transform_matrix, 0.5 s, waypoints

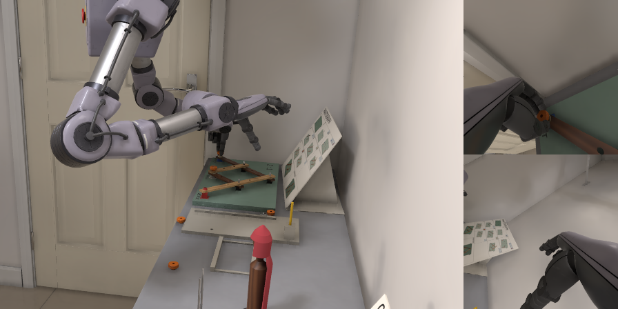R 351 -149 346, 70 8 -71, 60 48 64, 96, tips 15 -12 123, 26 105 124, 5 106 125, -16 106 122, -40 102 103. L 425 532 60, -2 0 -100, -19 -98 1, 18, tips 15 -32 124, 22 -64 125, 5 -65 124, -11 -40 61, -27 -38 55. Base. Camera -109 -1347 690, 28 91 -31, 96 -28 6
right matrix: -0.392 0.596 0.701 0.351 0.873 0.481 0.079 -0.149 -0.290 0.643 -0.709 0.346; gripper: 0.096; thumb: 0.015 -0.012 0.123; index: 0.026 0.105 0.124; middle: 0.005 0.106 0.125; ring: -0.016 0.106 0.122; little: -0.040 0.102 0.103
left matrix: 0.982 -0.190 -0.016 0.425 -0.190 -0.982 -0.002 0.532 -0.015 0.005 -1.000 0.060; gripper: 0.018; thumb: 0.015 -0.032 0.124; index: 0.022 -0.064 0.125; middle: 0.005 -0.065 0.124; ring: -0.011 -0.040 0.061; little: -0.027 -0.038 0.055
base: 0.000 0.000 0.000

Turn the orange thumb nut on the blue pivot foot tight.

right matrix: -0.390 0.596 0.702 0.351 0.873 0.481 0.077 -0.149 -0.291 0.644 -0.708 0.346
left matrix: 0.359 -0.933 -0.009 0.423 -0.933 -0.359 -0.002 0.533 -0.002 0.009 -1.000 0.060; gripper: 0.003; thumb: 0.017 -0.048 0.119; index: 0.021 -0.055 0.122; middle: 0.005 -0.057 0.122; ring: -0.012 -0.042 0.057; little: -0.027 -0.039 0.052
